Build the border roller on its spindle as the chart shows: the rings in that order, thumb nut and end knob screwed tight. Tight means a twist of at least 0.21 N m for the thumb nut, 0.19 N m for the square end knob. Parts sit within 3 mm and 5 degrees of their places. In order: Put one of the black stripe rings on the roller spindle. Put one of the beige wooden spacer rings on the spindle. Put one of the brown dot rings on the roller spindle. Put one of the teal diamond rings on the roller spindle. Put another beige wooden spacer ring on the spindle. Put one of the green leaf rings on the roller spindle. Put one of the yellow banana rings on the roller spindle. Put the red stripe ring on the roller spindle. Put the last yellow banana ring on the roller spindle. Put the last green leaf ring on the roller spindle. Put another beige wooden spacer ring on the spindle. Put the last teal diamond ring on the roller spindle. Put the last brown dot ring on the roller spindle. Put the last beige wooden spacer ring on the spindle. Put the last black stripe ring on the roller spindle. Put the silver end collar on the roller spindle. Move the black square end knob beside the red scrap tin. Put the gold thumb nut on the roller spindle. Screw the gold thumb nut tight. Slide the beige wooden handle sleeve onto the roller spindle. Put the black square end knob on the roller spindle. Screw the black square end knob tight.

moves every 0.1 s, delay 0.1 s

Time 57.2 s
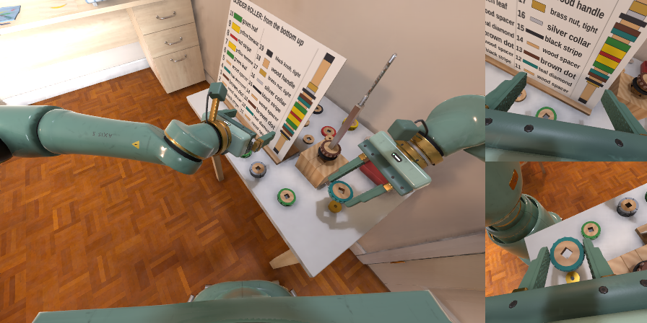C558 R550583293434571478468499595049e631559249 L506586333556547568577500437110e403549294

R513451518500505501500
R512449515500506501500
R510448512500508500500e500490511
R508448510500509500500
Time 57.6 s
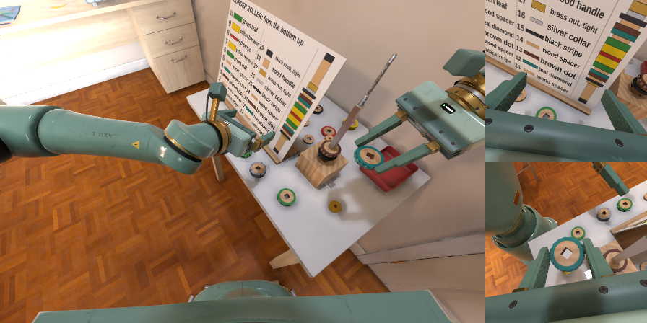C558 R555564298432571484476499597049e631553253 L506586333556547568577500437110e403549294

R506448509500510501500
R505447510500512501500
R502448512500513500500
R498451519500515500500
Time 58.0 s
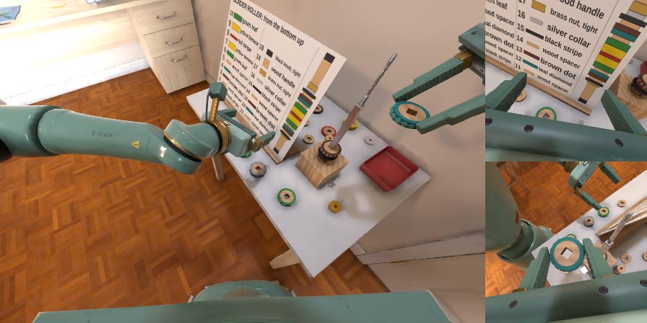C558 R557541303430571496493499600049e630547261 L506586333556547568577500437110e402549294

R493456527500516501500
R490469533500515501500
R488484533500513501500
R491497525501509500500
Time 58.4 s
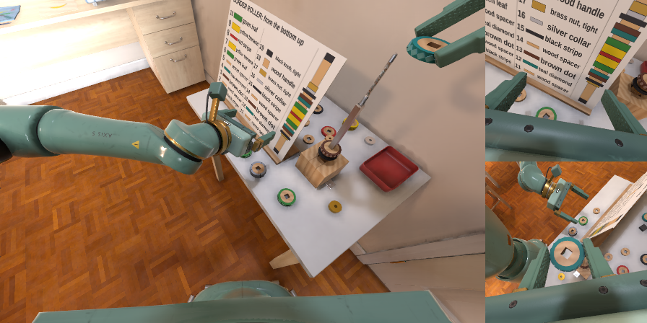C558 R554528316430571510514500599049e624543274 L506586333556547568577500437110e403549294

R494505516501505500500
R497505507
hold
hold
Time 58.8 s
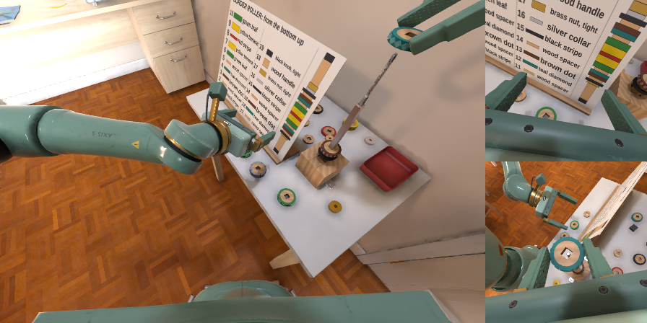C558 R552529320431571514518499598049e623544276 L506586333556547568577500437110e403549294

hold
R498505500
R496509499
R497509499
R499509499
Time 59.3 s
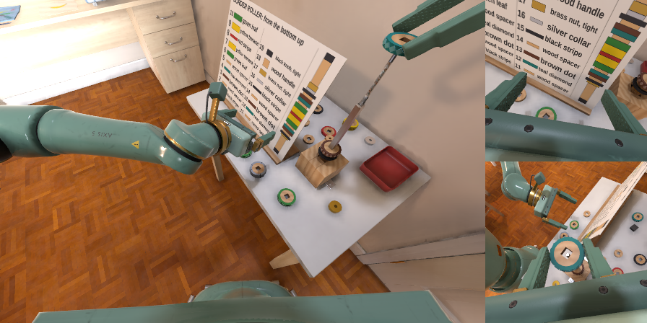C558 R551532320431571514518499598049e623546275 L506586333556547568577500437110e403549294

R500519499e502513493
R501531499
R500539499
R500541499
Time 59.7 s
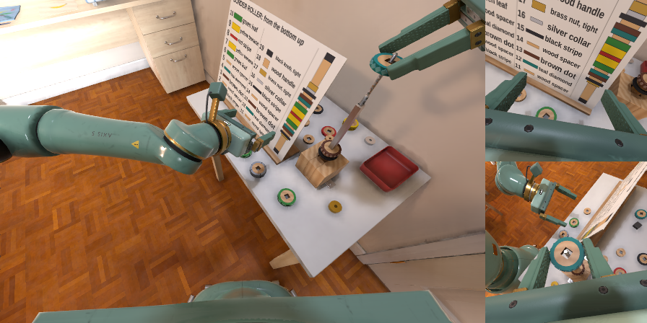C558 R551545320431571513518499598049e625552270 L505586333556547568577500437110e402549294

R500534499
R500524499
R500517499
R500515499
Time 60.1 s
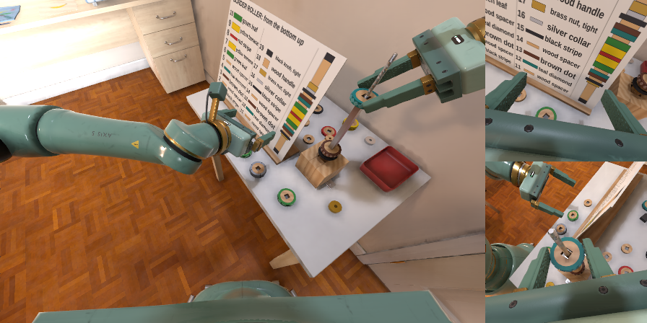C558 R551557320431571513518499598049e626557264 L506586333556547568577500437110e402549294

R501522500
R500531500
R500539500e500516486
R500544499e499517484
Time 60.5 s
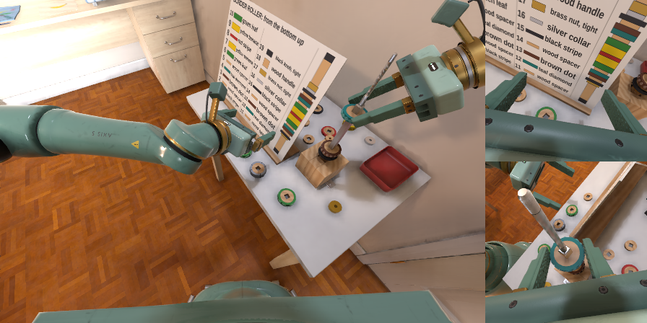C558 R551569320430571514518499598049e627561259 L506586333556547568577500437110e403549294

R500545499e498516485
R500542499
R500532499
R500521500
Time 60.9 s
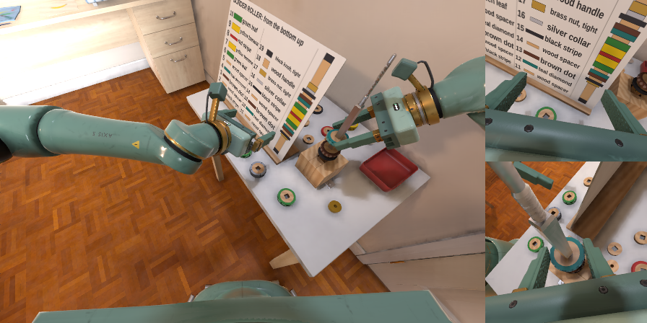C558 R551587320430570513518499598049e626567253 L506586333556547568577500437110e403549294

R500510500
R500503499
hold
hold
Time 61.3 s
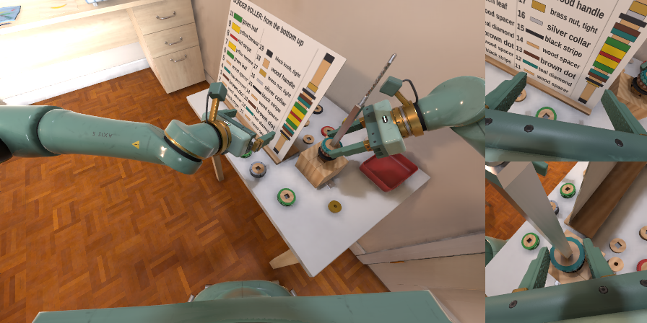C558 R551590320430570514518499598049e626568253 L506586333556547568577500437110e403549294

R500500499500500500514
hold
hold
R500499500
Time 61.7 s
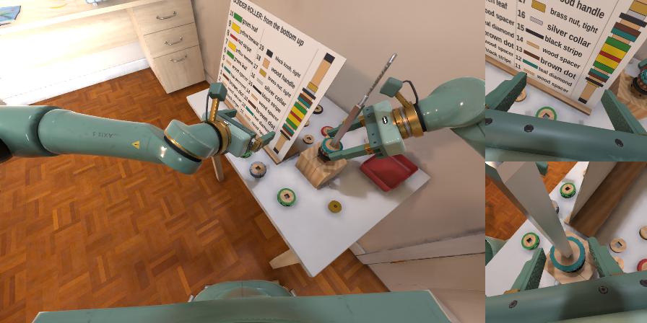C558 R551590320430570514518499598063e626568252 L506586333556547568577500437110e403549294

R504497500
R510495499
R517491502
R524488509
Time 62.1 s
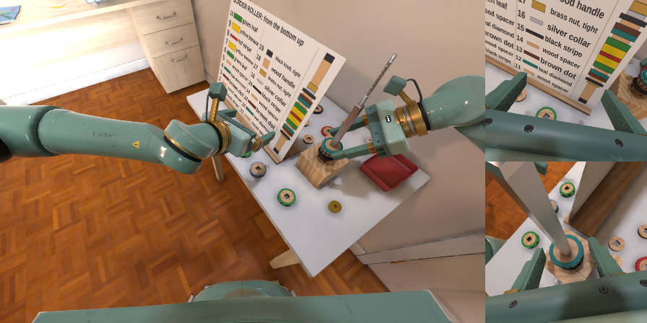C558 R555588320430570514518499598063e628566251 L506586333556547568577500437110e403549294

R524489522500502500500
R517494537500503500500
R505504544500504501486
R494515544500504502500
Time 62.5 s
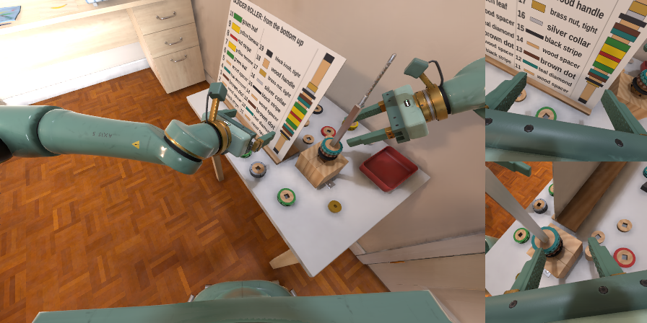C558 R562585332430570516521499598063e625566260 L505586333556547568577500437110e403549294

R487523541501505501500
R484526540501505500500
R484527540501504499500e471517529
R484526541500504499500
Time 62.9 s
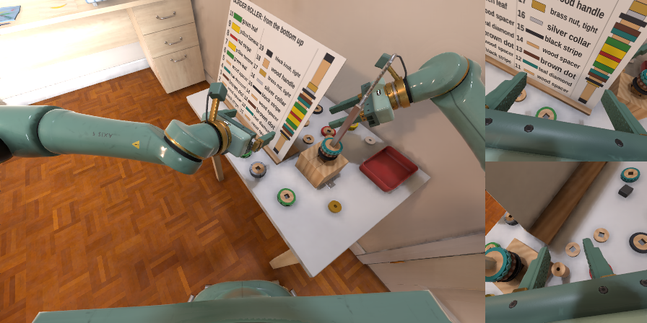C558 R557595350430569520527500596049e613572273 L506586333556547568577500437110e403549294

R485524538500504499500
R487522532501503498500
R491519523501502498500
R494515515
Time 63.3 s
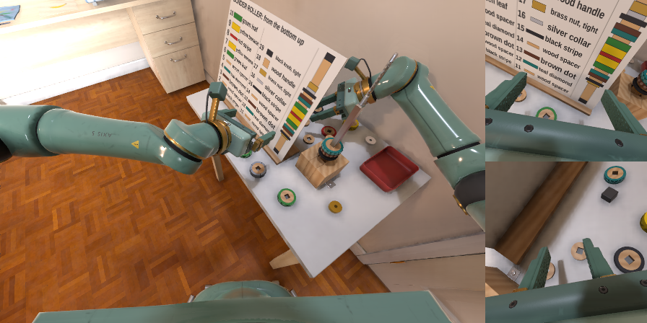C558 R551605365432570522530500595049e602574283 L506586333556547568577500437110e403549294

R497510507
R499505502
hold
hold
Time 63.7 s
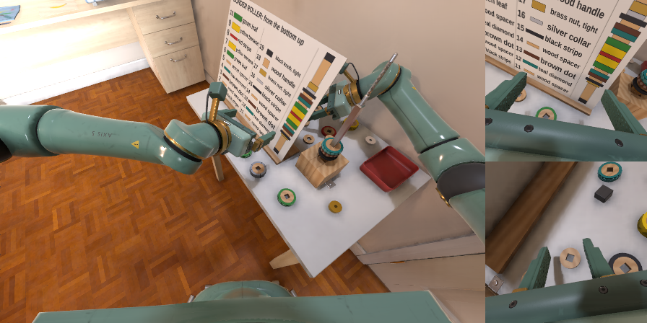C558 R550609368433570523531499595049e600575284 L506586333556547568577500437110e403549294

hold
R500514499500501500500
R500527499
R500523500
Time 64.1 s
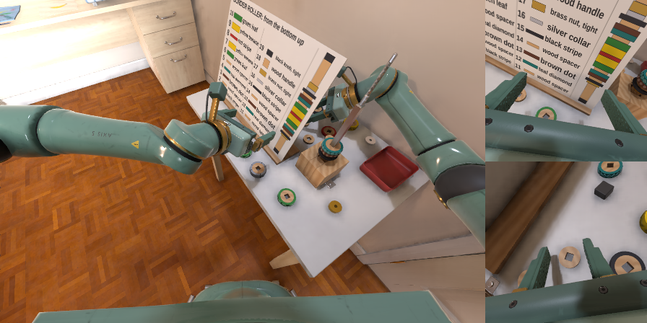C558 R550615368433570523532499595049e599577284 L506586333556547568577500437110e403549294

R500510500
R499503499
hold
hold
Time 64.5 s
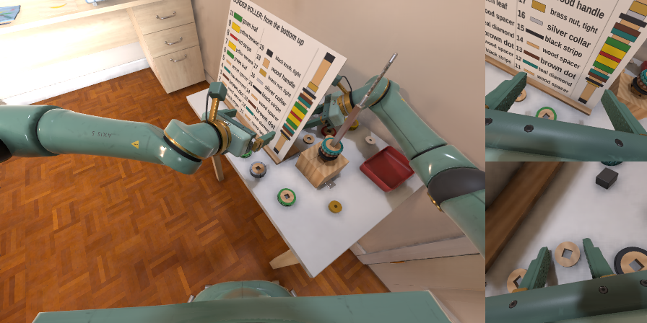C558 R550617368433570523532499595049e598578284 L506586333556547568577500437110e403549294

R501499500500500500460
R501499500500500500460
R500499500500500500460
R500500499500500499490
R500499499500500500490
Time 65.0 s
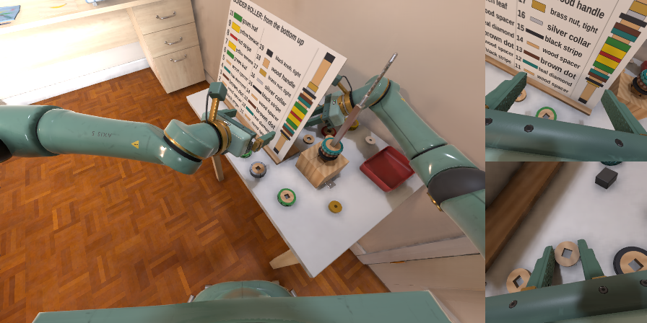C558 R550617368433570523532499595035e598577284 L506586333556547568577500437110e403549294

R500496499500500500490
R500492499
R500484496
R501476493
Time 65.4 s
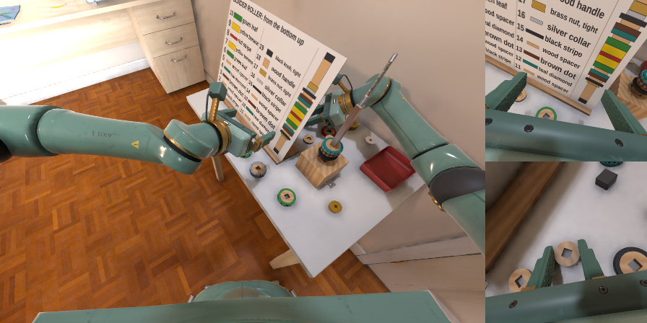C558 R550615368433571523532499595035e600576283 L506586333556547568577500437110e403549294

R502467489
R503460484e516492491
R504456480
R504453477
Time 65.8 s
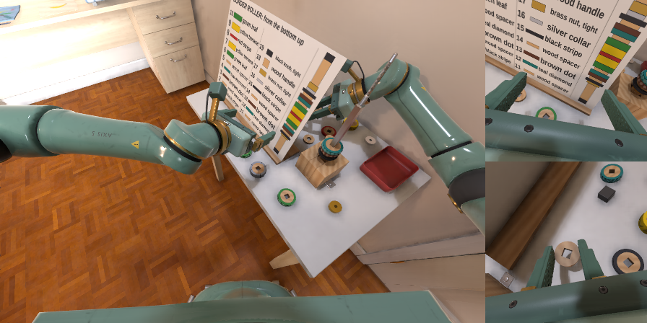C558 R551601362433571524532499595035e607573279 L506586333556547568577500437110e403549294

R504452476500501500500
R504452475
R505452475499501501500
R505452476e514484494
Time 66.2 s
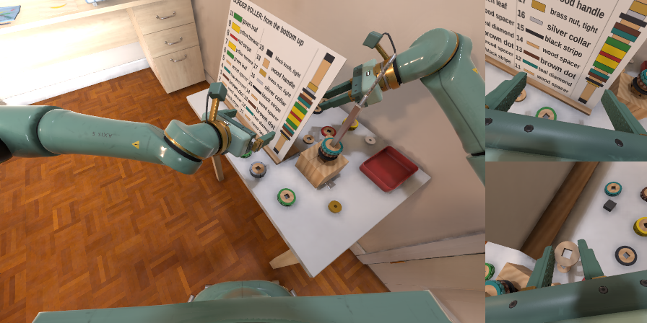C558 R554578351434571525534498594035e616566275 L506586333556547568577500437110e403549294

R504451477499501501500e511484496
R503450479500502500500
R503449481500503500500
R502449483500503500500
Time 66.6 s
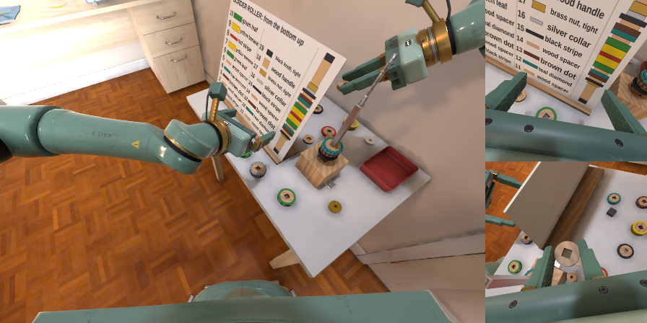C558 R555560343435571527537498593035e620558274 L506586333556547568577500437110e403549294

R501449485500504501500
R499449484500505501500
R496453479500505500500
R493459473500505500500e500483506
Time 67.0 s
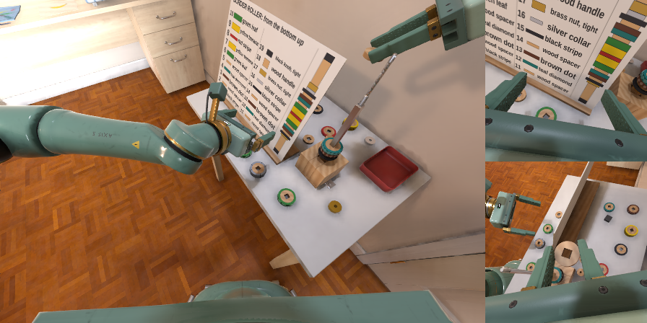C558 R555538336437571532543499590035e622548276 L506586333556547568577500437110e403549294

R493471468e501490501
R493484468
R495497475499500500500
R496505484
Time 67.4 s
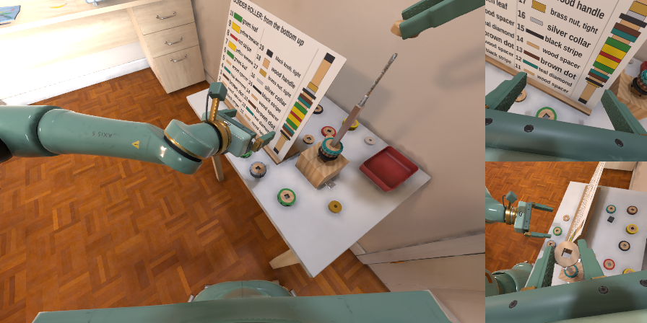C558 R553528323438571534547498588035e623545275 L506586333556547568577500437110e403549294

R498505493
hold
hold
R498504499
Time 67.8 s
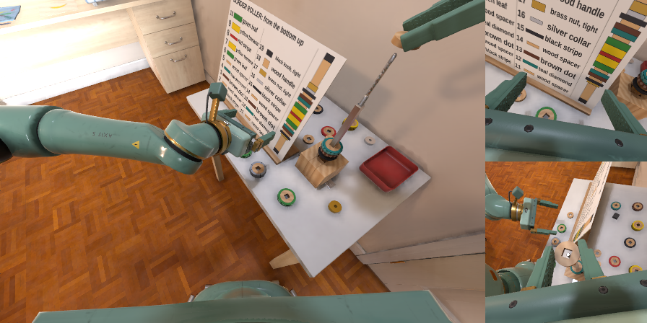C558 R552530320438571533547499588035e623546274 L506586333556547568577500437110e403549294

R497509500
R498511500
R499512500
R500523499
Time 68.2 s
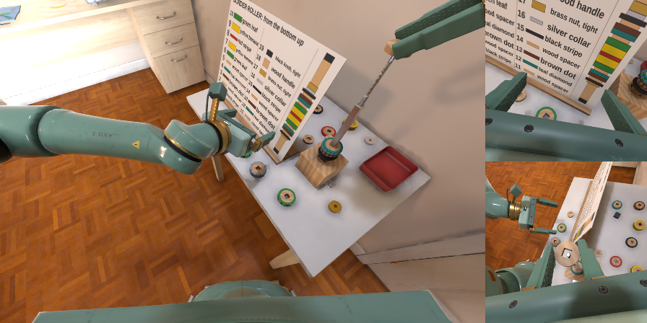C558 R551534320438571533547499588035e624549272 L506586333556547568577500437110e403549294

R500536499
R500543499e505525478
R500542499e503524479
R500532500
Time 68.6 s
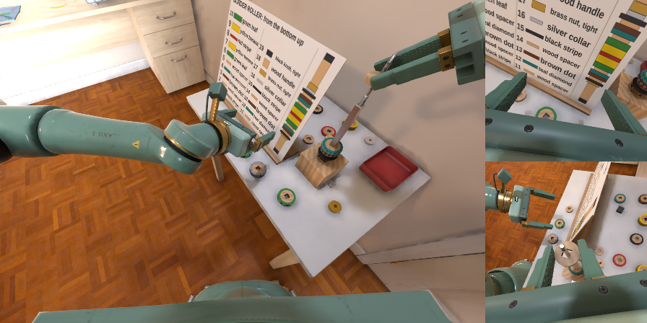C558 R551551320438571533547500588035e626558264 L506586333556547568577500437110e402549294

R500521499
R500519499
R500522499
R500533499
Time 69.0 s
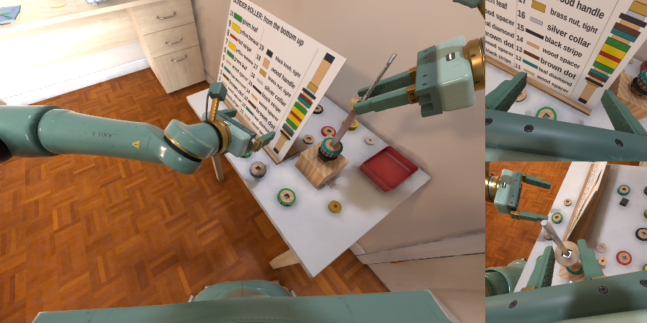C558 R551561320438571533547499588035e626563258 L506586333556547568577500437110e403549294

R500543500e498521480
R500548500e496523479
R500546500e495520480
R500536499e496514484
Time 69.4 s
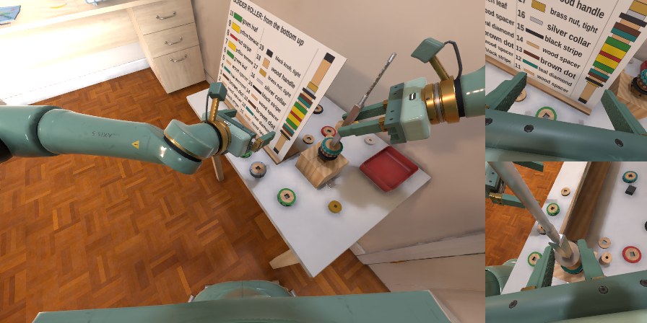C558 R551578320437571533547500589035e625572249 L506586333556547568577500437110e402549294

R500524498e497509490
R500512499
hold
hold
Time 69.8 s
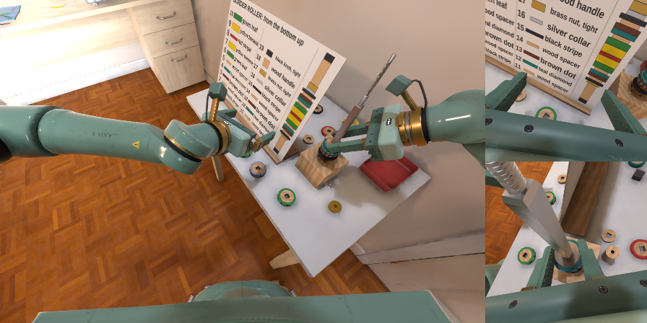C558 R551587321438571534547499588035e624574247 L506586333556547568577500437110e403549294

hold
R500500499500500500514 L500500500500500500460
R501500499 L500500500500500499460
R507497497 L500499499500500499467
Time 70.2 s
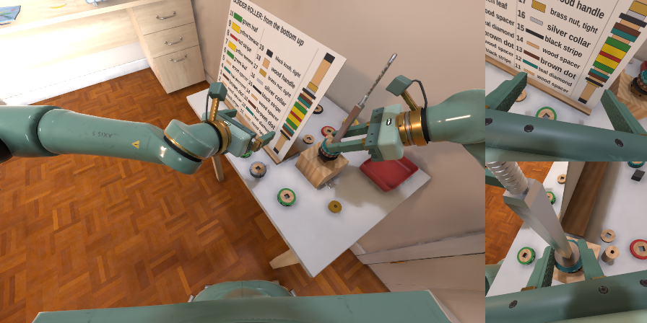C558 R551587320438571534547499588049e624574246 L506586333556547568577500437080e402550294

R514492495500501499500 L500499500500500500500
R524485497500504499500
R531482503499508499500 L501500498
R534483515499512499500 L504502494499502501500
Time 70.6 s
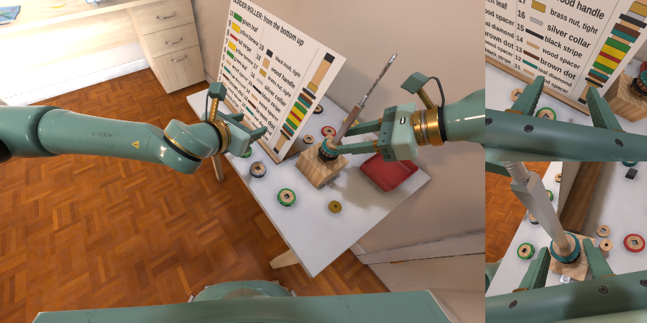C558 R561582320441571537552499585049e628569242 L506586333556547568577500437062e403550294

R532487527499516498514 L508505488498504502500
R526496536499519498500e500495515 L514508481496507503500
R520505540499519499500e495503520 L519511475495510504500
R516516543500519500500e490511521 L523515471494511506500
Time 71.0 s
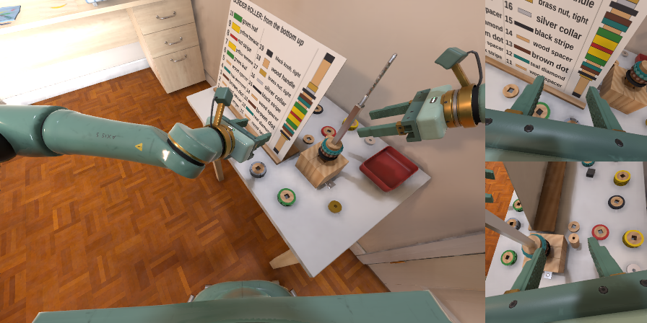C558 R572580334453573549572500569063e628567247 L511590325560553560571499429062e406549296

R514524544500520500500e485517521 L526517468494512507500
R514529542501520500500e482522518 L526518467494514508500
R515530539502519500500 L524517467494514507500
R519530536502519500500 L521517467495514506500
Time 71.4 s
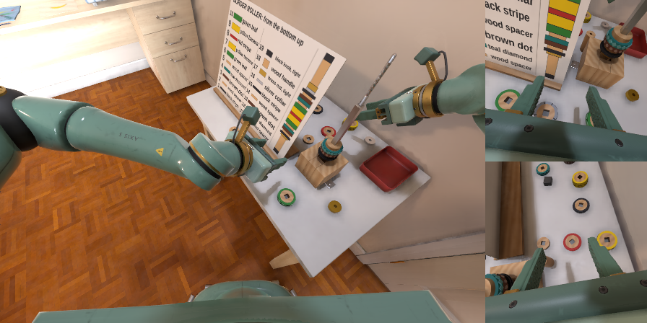C558 R578590350466573559587500549063e621575255 L521597313564563545558500418062e417546300

R522527532503519500500 L518517467497515505500
R522524526503517500500 L514516470498514505500
R520521520502515500500 L511515476498512504500
R514518513502510500500 L507514484498508502500
